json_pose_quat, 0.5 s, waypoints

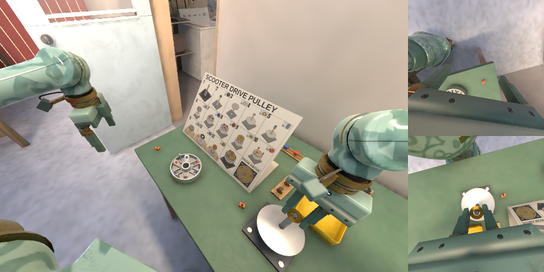R 327 -119 169, -22 13 -97, 49 87 1, 29. L 371 451 182, 1 1 -100, 87 50 1, 110. Base. Camera 149 29 522, 67 25 -70, 35 -94 0
{"right": {"position": [0.327, -0.119, 0.169], "rotation": [0.124, -0.252, -0.959, -0.036], "gripper": 0.029}, "left": {"position": [0.371, 0.451, 0.182], "rotation": [0.002, 0.502, 0.865, 0.005], "gripper": 0.110}, "base": [0.000, 0.000, 0.000]}

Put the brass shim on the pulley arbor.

{"right": {"position": [0.328, -0.119, 0.128], "rotation": [0.125, -0.251, -0.959, -0.037], "gripper": 0.000}}
